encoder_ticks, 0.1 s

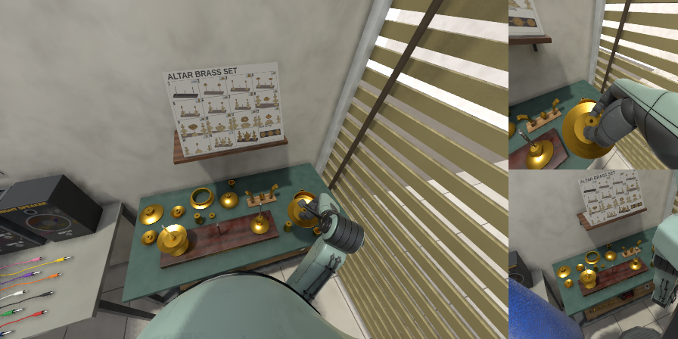R joints 58 6 141 25 -107 23, 412 -280 309, 38 27 -89, 58 -81 0, 10, tips 19 35 148, 21 74 150, 9 54 76, -13 52 68. Torso joints 721. Base. Head -12 46. Camera 109 -17 902, 67 -15 -72, -21 -98 0
2702,2121,3655,2331,832,2307,10,19,35,148,21,74,150,9,54,76,-13,52,68,721,0,0,2048,1908,2576

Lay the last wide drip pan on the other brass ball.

2630,2117,3647,2340,845,2296,0,23,55,142,25,54,143,8,53,76,-13,51,68,722,0,0,2048,1908,2576
